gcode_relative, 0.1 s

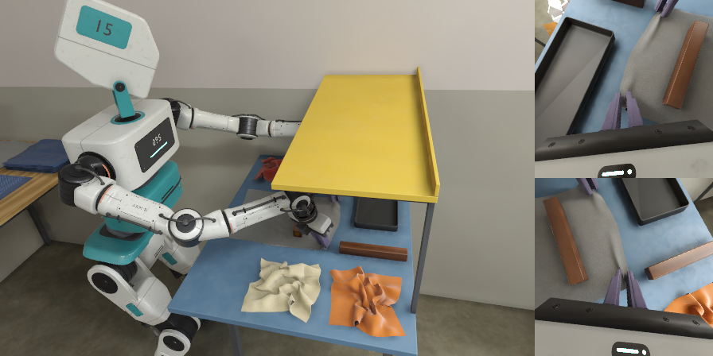R 646 24 17, 22 37 -90, 87 -50 0, 13. L 653 269 17, 22 -36 -90, -87 -50 -1, 12. Base. Camera 793 -906 841, -27 81 -52, 96 27 -9

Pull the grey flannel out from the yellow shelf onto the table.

T1 G91 G1 X0.0 Y0.0 Z0.0 A-0.1 B0.1 C0.0 S6.6
T2 G91 G1 X-0.1 Y0.0 Z1.0 A0.0 B-0.2 C0.0 S6.3
